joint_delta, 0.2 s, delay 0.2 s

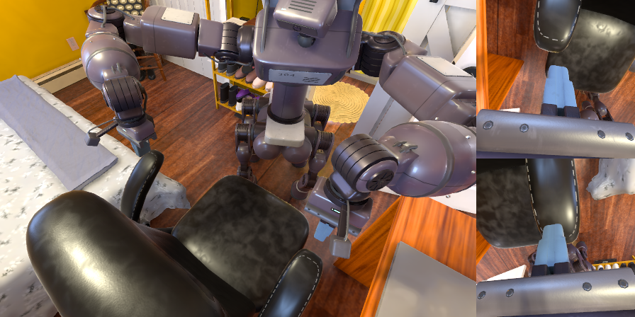R joints 0 106 45 117 -85 83 -114, 630 -420 895, 8 -4 -100, -47 -89 0, 0. L joints 124 53 -62 93 -99 92 -137, 807 50 932, 21 -10 -97, -39 -92 1, 0. Torso joints 46. Camera 1018 -78 1377, -63 -12 -77, -16 99 -1

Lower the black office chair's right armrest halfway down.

R500499500501500501500500 L488451483396456435400501
